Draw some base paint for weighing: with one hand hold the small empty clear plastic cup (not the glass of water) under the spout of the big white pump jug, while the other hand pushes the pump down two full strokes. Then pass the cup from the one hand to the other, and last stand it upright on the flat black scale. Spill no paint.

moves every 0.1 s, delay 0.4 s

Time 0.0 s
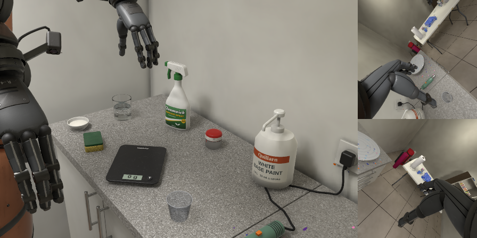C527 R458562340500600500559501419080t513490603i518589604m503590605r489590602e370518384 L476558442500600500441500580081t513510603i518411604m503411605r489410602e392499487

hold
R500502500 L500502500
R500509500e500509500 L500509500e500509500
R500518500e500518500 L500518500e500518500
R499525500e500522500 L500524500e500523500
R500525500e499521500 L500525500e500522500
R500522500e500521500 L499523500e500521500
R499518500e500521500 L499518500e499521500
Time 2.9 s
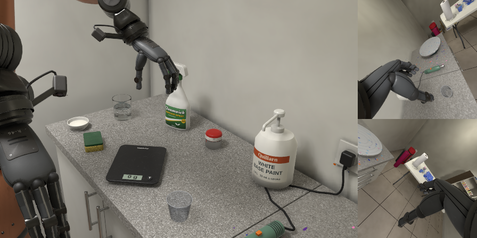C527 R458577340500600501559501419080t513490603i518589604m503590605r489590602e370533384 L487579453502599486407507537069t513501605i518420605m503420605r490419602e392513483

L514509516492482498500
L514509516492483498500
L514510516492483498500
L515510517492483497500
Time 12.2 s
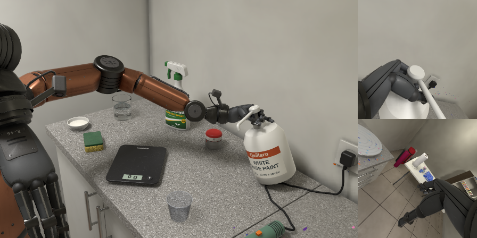C527 R458577340500600501559501419080t513490603i518589604m503590605r489590602e370533384 L566624500572507431431501428018t513502604i517470592m506474585r490419602e445598523

Li500502499m501493503
Li500504498m500500499
Li500506497m500506494
Li499507496m500511490
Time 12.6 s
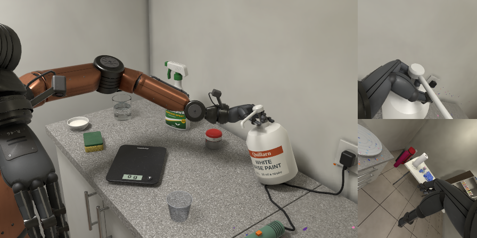C527 R458577340500600501559501419080t513490603i518589604m503590605r489590602e370533384 L566624500572507431431501428024t513502604i517467595m504463595r490419602e445598523

Li498505496m502511489
Li500499500m503510491
Li501496502
Lm500500501
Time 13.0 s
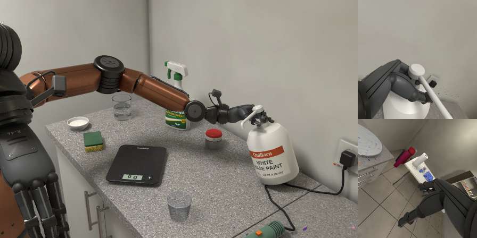C527 R458577340500600501559501419080t513490603i518589604m503590605r489590602e370533384 L566624500572507431431501428023t513502604i517470593m504463594r490419602e445598523

Li500497502m498493507
L501503500m498489510
L502503499m499488510
L506502497m501488508
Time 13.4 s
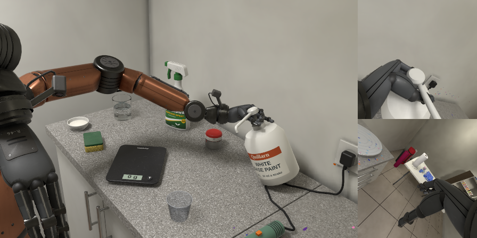C527 R458577340500600501559501419080t513490603i518589604m503590605r489590602e370533384 L566624500572507431431501428018t513502604i516471592m506473586r490419602e445598523

L508500496m501492503
L510500495m500498498
L510500495i500502499m499506493
L510500494i500502498m500512490
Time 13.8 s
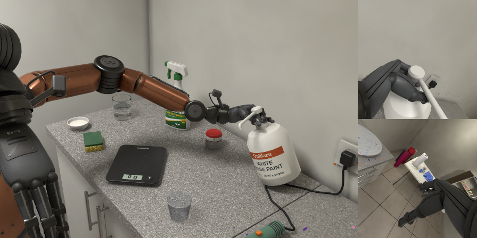C527 R458577340500600501559501419080t513490603i518589604m503590605r489590602e370533384 L567624500572507431431501428024t513502604i516468594m504464596r490419602e445598523

L510500495i500503498m500511490
L510501495i500500499m501510490
L510502495i500499501m503509491e509501489
L509503495m503508494e509498489
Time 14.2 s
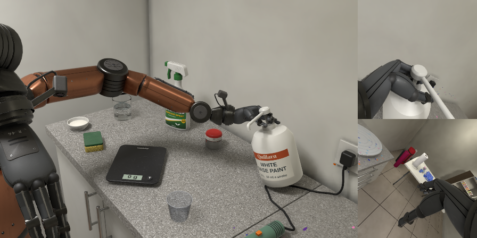C527 R458577340500600501559501419080t513490603i518589604m503590605r489590602e370533384 L571624497572507431431501428027t513502604i517468594m505459596r490419602e448599520

L507503495m502506498e507499491
L504503495m499501503e505500494
R500500500 L503503497m498494507
Lm499489508
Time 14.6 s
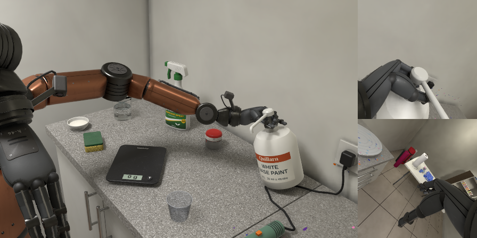C527 R458577340500600501559501419080t513490603i518589604m503590605r489590602e370533384 L575623495572507431431501428021t513502604i517469593m505469589r490419602e452601515

Lm500490504
L499501501m501492500
Li500503497m500496498
Li500505496m500503494
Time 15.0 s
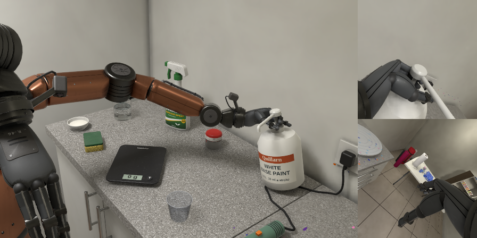C527 R458577340500600501559501419080t513490603i518589604m503590605r489590602e369533384 L578624493572507431431501428022t513502604i517468594m504467594r490419602e455600512

L499500500499500500500i500507495m500511491
R499499500 L499500500i499507495m502510494
L500502498498500501500m501509496
L502501496497500500500i499500500m500508498
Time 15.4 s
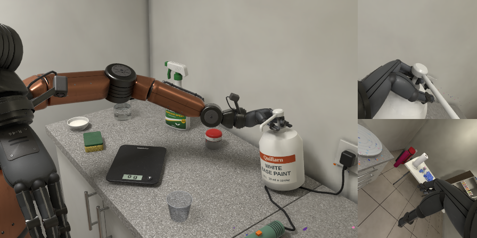C527 R459577340500600501559501419080t513490603i518589604m503590605r489590602e370533384 L578624493572507431431501428027t513502604i517466595m505459595r490419602e455601512

L503501495496500500500i500496503m499508498e505499494
L503500496497500500500i501493506m499505500e505497494
L502498496497500500500i501492506m499500502e503499496
L502498494497500500500i501493504m500496501e503502496
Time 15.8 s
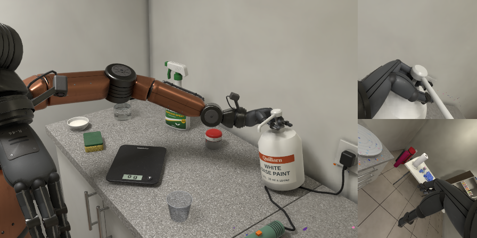C527 R458577340500600501559501419080t513490603i518589604m503590605r489590602e370533384 L579623493572506431431499428020t513502604i516472591m505467591r490419602e456601511

L502499494497500499500i500499500m500492501e503502495
L503498495497500499500i500506496m500492501e503500494
L503498495497500500500i499513491m499494499e504499494
L503498494497500500500i500513490m500500498e505497493
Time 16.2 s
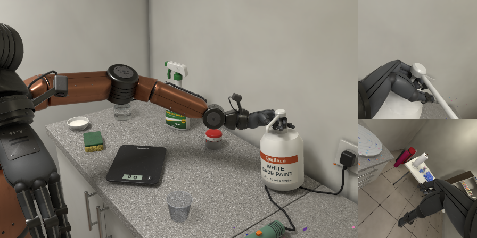C527 R459577340500600501559501419080t513490603i518589604m503590605r489590602e370533384 L580623491572503431431496428022t513502604i517465597m504470593r490419602e457601509

L502497495497500500500i500512489m500504498
L502494495i498510491m501506499
L501493496i498506496
L500492497499500499500i499500503
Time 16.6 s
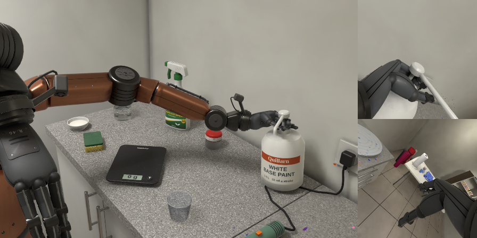C527 R459577340500600501559501419080t513490603i518589604m503590605r489590602e370533384 L582623489572499431431493428026t513502604i517467594m504460594r490419602e459600506

L500492498i501493507
L500492499i502487510
Li502487509
Li502487507
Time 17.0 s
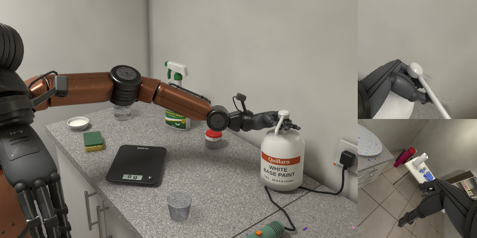C527 R459577340499600501559501419080t513490603i518589604m503590605r489590602e370533384 L583622488572497430431491429019t513502604i516476587m504466592r490419602e459600506

Li501494502
Li500502497
Li499510493
L498491500i499513490
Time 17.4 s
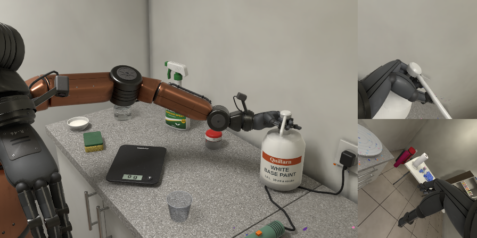C527 R459577340499600500559501419080t513490603i518589604m503590605r489590602e370533384 L583621487572496430430490429024t512502604i517464597m505466592r490419602e460600506

L497491500i498512490
L496490501i498510491
L494489501i498507495
L492489501i499502501
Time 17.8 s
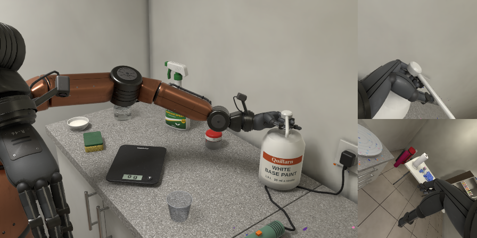C527 R459577340499600500559501419080t513490603i518589604m503590605r489590602e370533384 L583621487572496431430490429025t512502604i517463596m505466592r490419602e459600506

L489490501502501500500i500497505
L486488501502502500500i501490509
L484489501503503500500i501487510
L483490501502503500500
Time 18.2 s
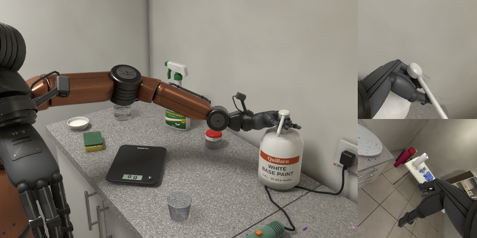C527 R459577340499600500559501419080t513490603i518589604m503590605r489590602e370533384 L583621487572495431431490429020t511503604i516475587m505466592r490419602e459599507

L482493501502503500500
L482492501502504499500
L483492500i500508494
L485492500501503499500i500511492e492491509
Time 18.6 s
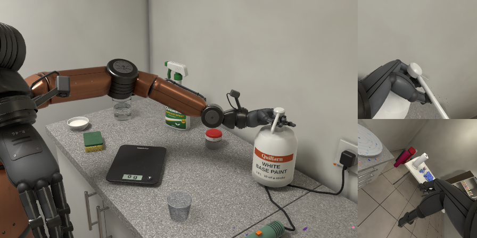C527 R459577340499600501559501419080t513490603i518589604m503590605r489590602e370533384 L578619488570495429429491431023t511502604i517467596m505466592r490419602e455596512

L487491500i499512490
L490493500502502500500i497509491
L493492500i498505493
L494493500i499499499
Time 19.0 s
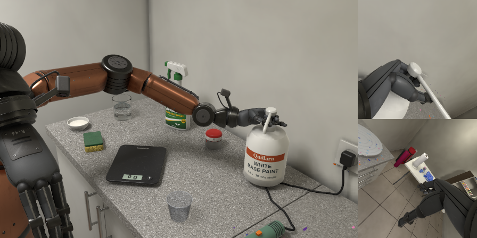C527 R459577341499600500559501419080t513490603i518589604m503590605r489590602e370533384 L570619488567494426425491434023t511502604i517465597m505466592r490419602e450594519

hold
hold
hold
hold
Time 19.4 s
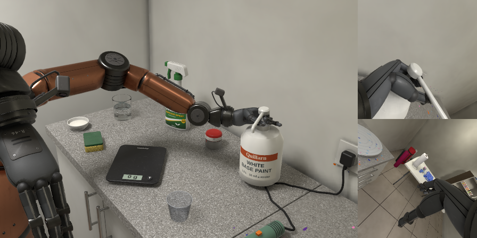C527 R459577340499600500559501419080t513490603i518589604m503590605r489590602e370533384 L567619488565493424424490436019t511503604i515476586m505466592r490419602e448593520

hold
hold
L497491500503500500500
L496490500
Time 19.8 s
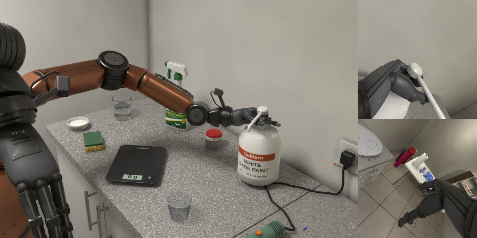C527 R459577341499600500559501419080t513490603i518589604m503590605r489590602e370533384 L567619488565493424424491436019t511502604i515474587m505466592r490419602e448593521

L496489499
hold
hold
hold
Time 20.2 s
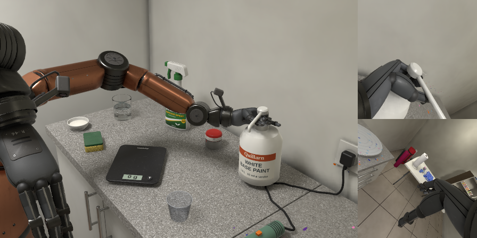C527 R459577340499600500559501419080t513490603i518589604m503590605r489590602e370533384 L567619488565493424424491436019t511502604i515474587m505466592r490419602e448593521

L496493499i502492508
L494493499i502488510
L491494498502501500500i501487510
L488494497i499486508
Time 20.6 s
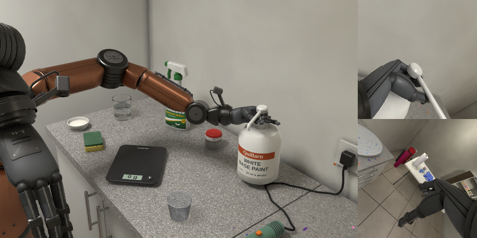C527 R459577340499600500559501419080t513490603i518589604m503590605r489590602e370533384 L566618488565494424424491436019t511502604i515474587m505466592r490419602e448592521

L485495497i500491505
L483495496502501500500i501501499
L479496494502502500500
L477495493
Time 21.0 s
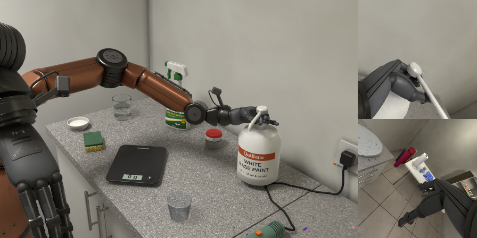C527 R459577340499600500559501419080t513490603i518589604m503590605r489590602e370533384 L565618488564494423423491436023t511501604i517465596m505466592r490419602e447592522

L475495493503502500500
L474495493e490490508
L474495493502502500500e489492508
L474495493e489490507
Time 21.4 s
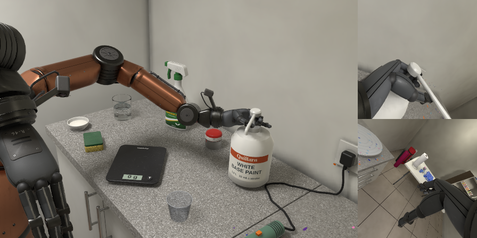C527 R459577341499600500559501419080t513490603i518589604m503590605r489590602e370533384 L557619486563493422422491438026t510501604i517460598m505466592r490418602e442589526

L473495492502502500500e490490506
L474494492e489489506
L474494493502502499500e490490505
L475494493502502499500e491489504
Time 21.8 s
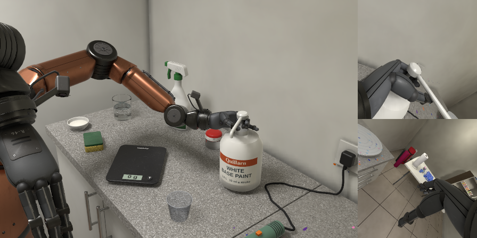C527 R459577340499600500559501419080t513490603i518589604m503590605r489590602e370533384 L548620483561494421421491439026t510502604i517460598m505466592r490419602e437588529

L477493493502502500500e492490503
L478494494502502500500e493491502
L481494495e493491502
L484494495503502500500e495494501
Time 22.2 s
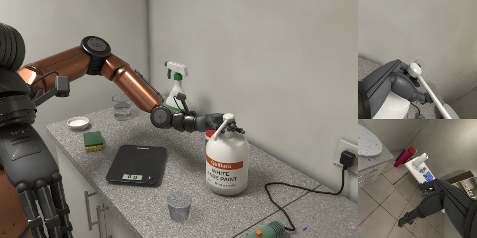C527 R459577340499600501559501419080t513490603i518589604m503590605r489590602e370533384 L537621480559493420419491442026t510502604i517460598m505466592r490419602e431584533

L487493496e497494500
L489493497502501499500e497493500
L491494497e499494499
L493495498e501495498
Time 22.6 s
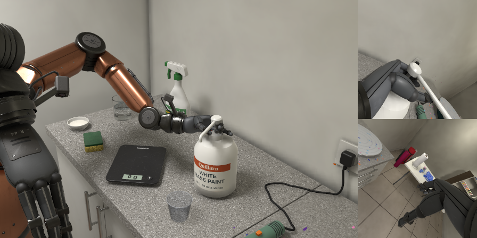C527 R459577340499600500559501419080t513490603i518589604m503590605r489590602e370533384 L528621477557494418418490443026t511502604i517460598m505466592r490419602e427582535

Le502495498
L498495500e502496498
L498496500504500500500e503497497
L499496500505500499500e503495497
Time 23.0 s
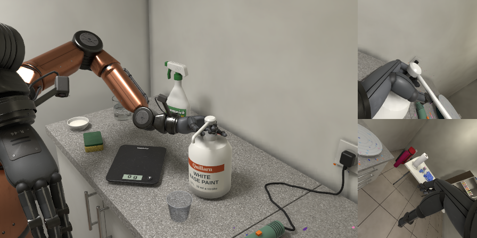C527 R459577340499600500559501419080t513490603i518589604m503590605r489590602e370533384 L525621476556494418418491444026t511502604i517461598m505466592r490419602e426582535

L498497500e503496497
L498498500504500499500e504497497
L498499501505500499500i500501499e504498497
L498500501i500503498e503498498
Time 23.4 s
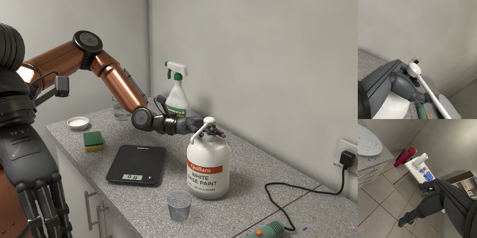C527 R459577340499600500559501419080t513490603i518589604m503590605r489590602e370533384 L524622476556494418418491444025t510501604i517461598m505466592r490419602e426582535

L498501501504500500500i500504497e501499499
L497502501i500506497e502499498
L497506502501500500500i500506496e503499498
Li500507496e502500499
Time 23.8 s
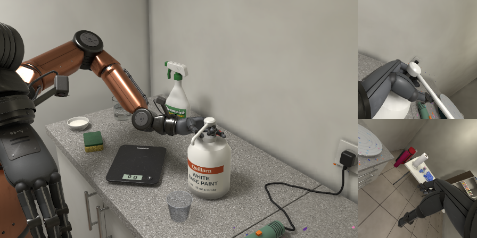C527 R459577340500600501559501419080t513490603i518589604m503590605r489590602e370533384 L525622476556496417417495444025t512502604i517461598m505466592r490419602e426582535

Li500506495
Li499506496
Li499505495
L497503501i498506495
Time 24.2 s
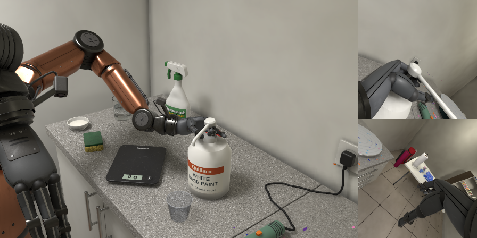C527 R459577340500600501559501419080t513490603i518589604m503590605r489590602e370533384 L525623476556497417417498444024t513502604i517464596m505466592r490419602e427582535

hold
hold
R499501503500499500500 Lt500489500i502492506m499492505r500511500
R501504506501498499500 Lt500500501i502444514m498459513r500501500
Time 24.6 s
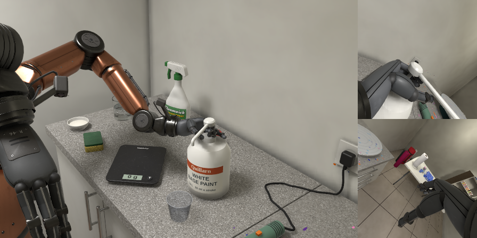C527 R459577340500600501559501419080t513490603i518589604m503590605r489590602e370532384 L525623476556498417417498444022t513502604i517468593m505466592r490419602e427582535

R503507510501497498500 Lt500502500i499436509m498462512r500498500
R503510513502496498500 Li496441495m500471506r500494500
R505512518503494498500 Li494467487m501484500
R508516522503492498500 Li500503501
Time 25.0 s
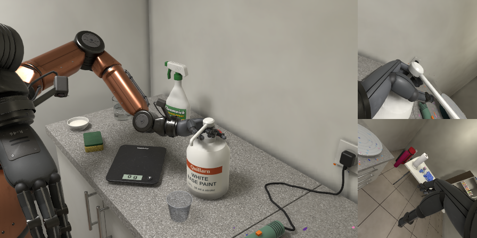C527 R459578341499600501560501420080t513490603i518589604m503590605r489590602e369532384 L525624476556498417417497444022t513497605i517465595m504462596r490424602e427582535

R510519525503492497500 Li503518507
R510520527504492496500 L499501500i503520508
R510519527505492496500 Li502511503
R510520527505492496500 L499500501
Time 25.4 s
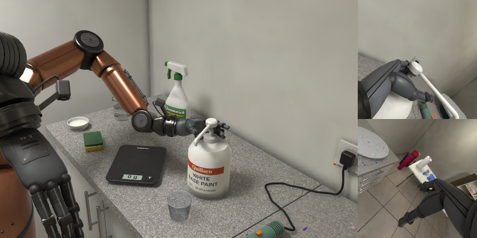C527 R461583348502600504565502424080t513490603i518589604m503590605r489590602e368531384 L524624476556498417417497444079t513502605i514397596m503423605r490419602e427582535

R510521526505492496500 L496500506
R510520527505492496500 L491500513
R509520527506493495500 L484500523
R509520527506493495500 L478499531
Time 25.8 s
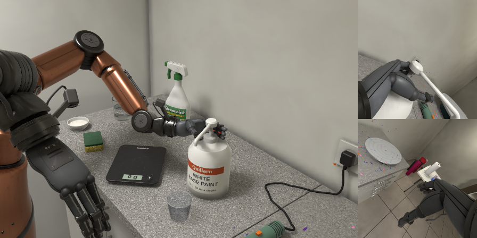C527 R466591359507599511574502433080t513490603i518589604m503590605r489590602e369531385 L524624476556498417417497444070t513502605i518418605m503420605r490419602e427582535

R509521526506494495500 L478493532504501502500e472478506
R510520526507494495500 L482487527509501505500
R510521526508494495500 L490481515514502507500
R510521526508495495500 L496477504516503508500
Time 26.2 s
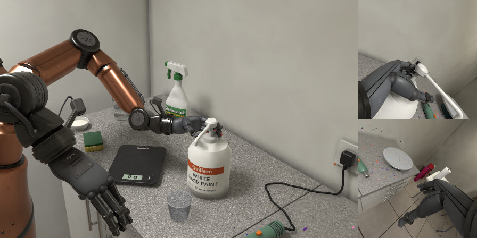C527 R470600371512597519581502442080t513490603i518589604m503590605r489590602e371533384 L519624484556498417417497444070t513502604i518419605m503420605r489418602e418581538

R510521526508495495500 L500476499516503508500
R510521526509495495500 L500477499516502508500
R509521526510496495500 L500479498517502508500e501452470
R509521526510497495500 L501480497517502508500e502456468
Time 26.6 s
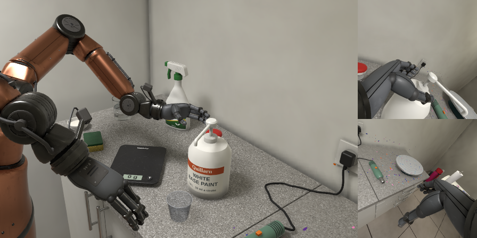C527 R475609383516594531586501449080t513490603i518589604m503590605r489590602e374538383 L513619493554515417416499445070t513502604i518419605m503420605r490418602e412562535

R510521525510497495500 L502482496517503509500e501462469
R510521526510497494500 L502485495517503509500
R510521526511498494500 L502488493516502508500
R510522527511498495500 L502490492516502508500
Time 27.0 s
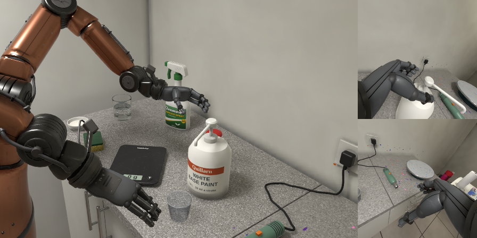C527 R479618395521587544589501455080t513490603i518589604m503590605r489590602e379544380 L513610493548541423415502448070t513502604i518419605m503420605r490418602e412542523

R510522526511499495500 L502492490517503508500
R509521527511499495500 L503493490517503508500
R509521526511499494500 L503493491517503508500
R509522526511500494500 L503493492516503508500
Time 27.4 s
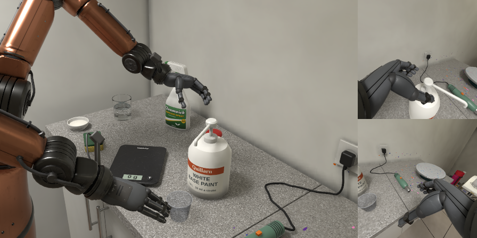C527 R484627406525578558591501459080t513490603i518589604m503590605r489590602e384555376 L513604491539565434413503452070t513502604i518419605m503420605r490418602e412530511

R510523526510501495500 L502494491516502509500
R510523525509501496500 L503494489517502509500
R509523523506500497500 L503494489517503508500
R509522522503500498500 L502495490517503508500
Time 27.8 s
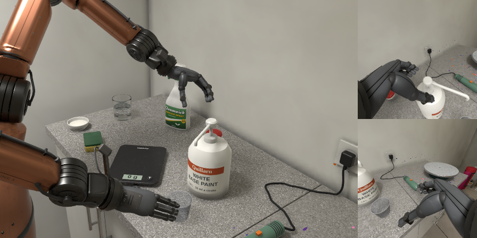C527 R487634417529567568592500460080t513490603i518589604m503590605r489590602e388565375 L514602487529581449411504455070t513502604i518419605m503420605r490418602e411531513

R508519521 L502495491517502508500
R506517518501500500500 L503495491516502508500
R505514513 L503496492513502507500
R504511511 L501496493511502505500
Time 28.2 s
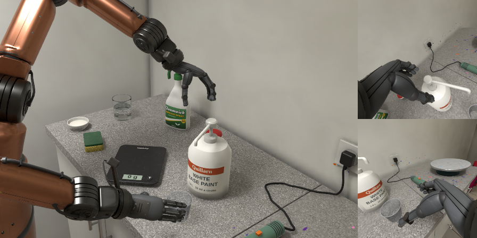C527 R492644427533556576592500460080t513490603i518589604m503590605r489590602e393580376 L515600484516594470409503459070t513502604i518419605m503420605r490418602e416529508

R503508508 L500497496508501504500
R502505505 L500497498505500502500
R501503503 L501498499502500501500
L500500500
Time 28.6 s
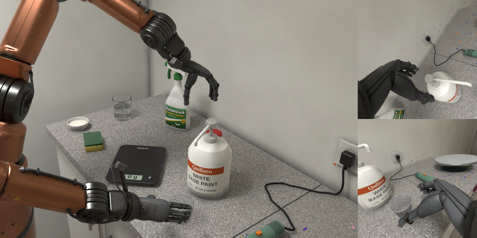C527 R495652435534554577592500460080t513490603i518589604m503590605r489590602e397588383 L516598481504600492407501463070t513502604i518419605m503420605r490418602e421525498

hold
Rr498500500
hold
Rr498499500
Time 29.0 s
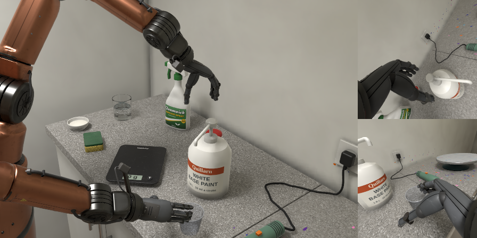C527 R496654438534554577591500460080t513490603i518589604m503590605r491590602e398591385 L516597480500600500407500463070t513502604i518419605m503420605r490418602e423524493

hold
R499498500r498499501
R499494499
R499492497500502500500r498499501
